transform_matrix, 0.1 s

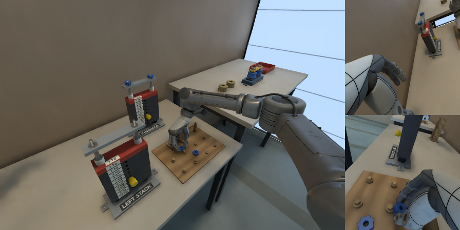R 608 -150 28, -31 -12 -94, -27 96 -4, 20, tips 16 34 134, 26 70 135, 6 70 135, -11 43 69. L 535 419 372, -1 0 -100, -91 42 0, 62, tips 12 -12 134, 26 -90 135, 7 -90 135, -11 -43 71. Base. Head -11 36. Camera 141 -15 569, 79 -15 -59, -19 -98 0
right matrix: -0.911 -0.271 -0.311 0.608 -0.243 0.962 -0.125 -0.150 0.333 -0.038 -0.942 0.028; gripper: 0.020; thumb: 0.016 0.034 0.134; index: 0.026 0.070 0.135; middle: 0.006 0.070 0.135; ring: -0.011 0.043 0.069
left matrix: -0.423 -0.906 -0.007 0.535 -0.906 0.423 -0.004 0.419 0.007 0.005 -1.000 0.372; gripper: 0.062; thumb: 0.012 -0.012 0.134; index: 0.026 -0.090 0.135; middle: 0.007 -0.090 0.135; ring: -0.011 -0.043 0.071
base: 0.000 0.000 0.000
head: -0.191 0.625

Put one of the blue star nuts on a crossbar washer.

right matrix: -0.911 -0.271 -0.311 0.608 -0.243 0.962 -0.126 -0.149 0.333 -0.039 -0.942 0.042; gripper: 0.005; thumb: 0.017 0.050 0.129; index: 0.024 0.062 0.133; middle: 0.006 0.061 0.132; ring: -0.011 0.043 0.066
left matrix: -0.423 -0.906 -0.006 0.535 -0.906 0.423 -0.004 0.419 0.006 0.003 -1.000 0.372; gripper: 0.061; middle: 0.007 -0.091 0.135
